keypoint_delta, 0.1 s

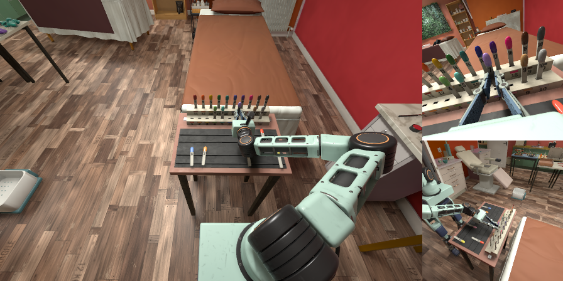R 143 630 657, 1 29 96, 100 0 -1, 13. Base. Camera 714, 0 80 61, 100 0 0

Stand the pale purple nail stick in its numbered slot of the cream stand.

R500503500505498500495498500 B500500500
